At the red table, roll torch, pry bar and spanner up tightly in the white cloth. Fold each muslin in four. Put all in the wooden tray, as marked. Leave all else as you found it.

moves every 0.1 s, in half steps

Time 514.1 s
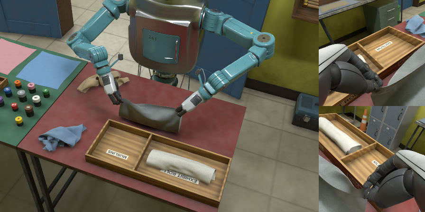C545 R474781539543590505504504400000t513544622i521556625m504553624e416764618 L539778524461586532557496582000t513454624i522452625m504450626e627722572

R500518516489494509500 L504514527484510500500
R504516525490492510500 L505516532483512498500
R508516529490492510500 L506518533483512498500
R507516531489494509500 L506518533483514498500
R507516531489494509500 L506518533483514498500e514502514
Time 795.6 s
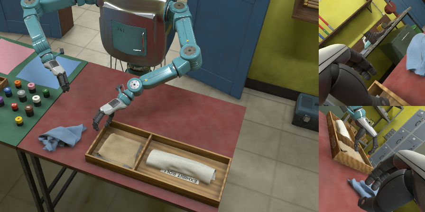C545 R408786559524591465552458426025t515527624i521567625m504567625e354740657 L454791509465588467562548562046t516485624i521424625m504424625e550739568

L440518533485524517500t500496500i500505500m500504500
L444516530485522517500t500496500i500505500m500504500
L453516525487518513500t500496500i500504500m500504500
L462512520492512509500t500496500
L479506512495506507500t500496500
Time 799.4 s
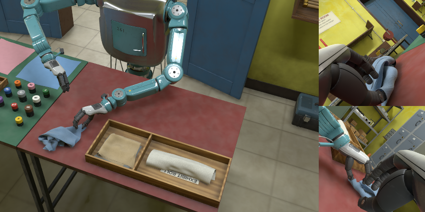C545 R407786559524591465552458426025t515527624i521567625m504567625e354740657 L428808522448574458558567546026t515474625i521432626m504432626e533776583

L489500496
L489500499
L490500498
hold
hold
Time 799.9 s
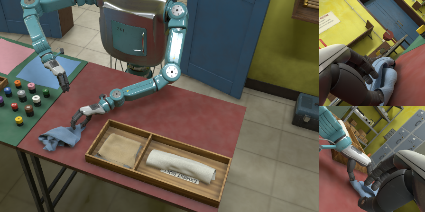C545 R407786559524591465552458426025t515527624i521567625m504567625e354740657 L426808521448574458558567546026t515474625i521432626m504432626e530776583

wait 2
L501502502t500498500i500502500m500502500
L503502503t500496500i500504500m500504500
L504504502t500496499i500503499m500502499
L504504502t500492498i500505499m500503499
L503504503t500499500i500502500m500501500
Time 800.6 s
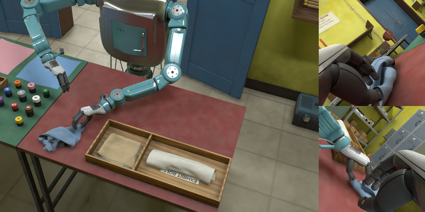C545 R407786559524591465552458426025t515527624i521567625m504567625e354741657 L427809522448574458558567546016t516467624i521437625m504436625e530776583

L503504503t500497500i500503500m500502500
L504504502t499502501i500500501
L504502502t500497500i500504500m500505500
L504502502t500497500i500504500m500505500
L503504503t500496500i500506500m500505500
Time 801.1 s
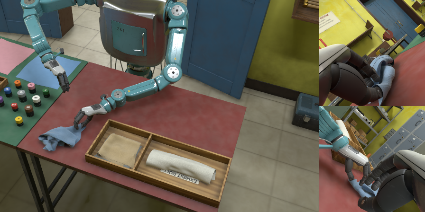C545 R407786559524591465552458426025t515527624i521567625m504567625e354740657 L428810523448574458558567546009t516465624i521441625m504441625e531777584

L503504503t500496500i500505500m500505500
L503502503500502500500t500496500i500505500m500505500
L503502500t500496500i500506500m500505500
Lt500496500i500506500m500505500
Lt500496500i500506499m500505500
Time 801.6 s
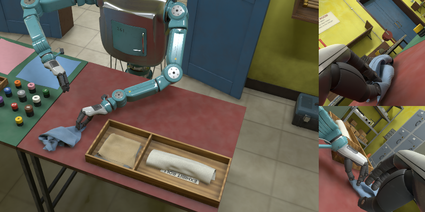C545 R407786559524591465552458426025t515527624i521567625m504567625e354740657 L428810523447574459558567546000t515463625i521447626m504447626e532778584

Lt500494500i500507498m500506500
Lt500494498m500502499
Lt500487496i499510497m500505497
Lt501480493i498513495m501507496
Lt501478492i498514494
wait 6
L500492503500498500500
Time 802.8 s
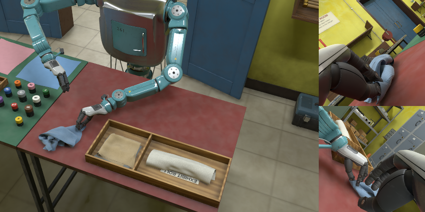C545 R407786559524591465552458426025t515527624i521567625m504567625e354740657 L428810523447574459558567546000t516463626i523449626m505450626e532778584

L501484504502498499500
L502476506503498497500
L502474506503496495500e513462472
L502474509505496493500e512460470
L503470510505496493500
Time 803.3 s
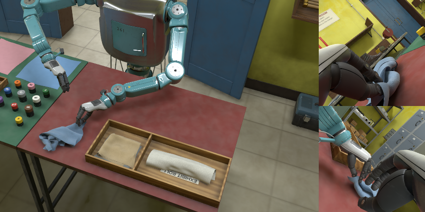C545 R407786559524591465552458426025t515527624i521567625m504567625e354741657 L429805525451577459559564549000t516463626i523449626m505450626e535771579

L506464513508496494500
L507458515511494494500
L508456517513494494500
L509456518515494493500
L509456518515492493500
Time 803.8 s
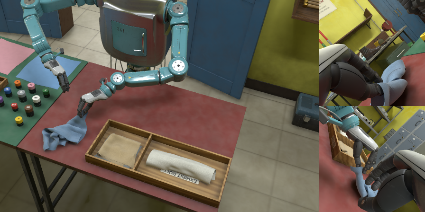C545 R407786559524591465552458426025t515527624i521567625m504567625e354741657 L431794529457583464559556558000t516463626i523449626m505450626e538761573

L507456518515492493500e502454483
L508462517513494494500e502458486
L507470512509496495500
L503484507
L500492503
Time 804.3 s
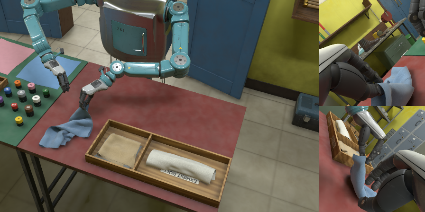C545 R407786559524591465552458426025t515527624i521567625m504567625e354740657 L433786533462588471559547566000t516463626i523449626m505450626e539753570

hold
hold
hold
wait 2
R498488501503506497500t500499500 L502490499504498502500
R500476503507510492500i500501500m500501500 L502480499507496502500
